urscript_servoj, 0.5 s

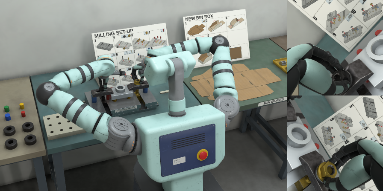R joints 136 52 -96 109 -118 72 -126, 543 -2 129, 0 0 -100, 95 33 0, 21, tips 10 23 103, 20 57 104, 5 57 105. L joints 117 78 -79 122 103 -91 100, 543 172 129, -1 0 -100, -100 2 1, 21, tips 15 -21 104, 20 -52 104, 5 -57 105. Torso joints 111. Base. Camera -824 523 1135, 74 -30 -60, -35 -94 4
servoj([2.3725, 0.9027, -1.6797, 1.9109, -2.0650, 1.2489, -2.1936]) # right
rq_move(187) # right
set_thumb([0.010, 0.023, 0.103]) # right
set_index([0.020, 0.057, 0.104]) # right
set_middle([0.005, 0.057, 0.105]) # right
servoj([2.0454, 1.3641, -1.3712, 2.1351, 1.7933, -1.5929, 1.7501]) # left
rq_move(188) # left
set_thumb([0.015, -0.021, 0.104]) # left
set_index([0.020, -0.052, 0.104]) # left
set_middle([0.005, -0.057, 0.105]) # left
set_torso([0.111])
set_base([0.000, 0.000, 0.0000])

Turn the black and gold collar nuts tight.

servoj([2.5210, 0.5452, -1.8384, 1.5911, -2.0409, 1.8885, -1.5838]) # right
rq_move(246) # right
set_thumb([0.017, 0.035, 0.101]) # right
set_index([0.019, 0.051, 0.104]) # right
set_middle([0.005, 0.050, 0.103]) # right
servoj([1.7502, 1.4069, -1.1156, 1.8610, 2.3031, -1.2607, 0.1115]) # left
rq_move(255) # left
set_thumb([0.014, -0.034, 0.101]) # left
set_index([0.019, -0.050, 0.104]) # left
set_middle([0.005, -0.050, 0.103]) # left
set_base([0.000, 0.000, -0.0008])
